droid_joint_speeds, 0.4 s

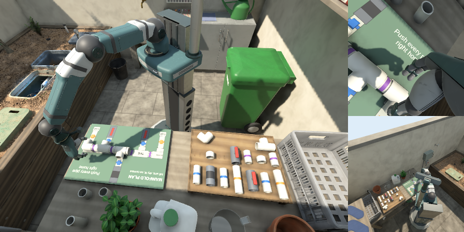R joints -8 75 57 48 -33, 649 75 970, -44 -40 -80, 60 53 -60, 67, tips 15 6 125, 24 89 126, 7 88 126. Torso joints 877. Base. Camera 537 697 1732, -39 -47 -79, -75 67 -2

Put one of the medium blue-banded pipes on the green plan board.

[-0.37, -0.43, 0.86, -0.66, 0.40, 0.01, 0.000, 0.000, 0.000, 0.000, 0.003, -0.001, -0.002, 0.002, -0.002, 0.000, 0.000, 0.000, 0.000]
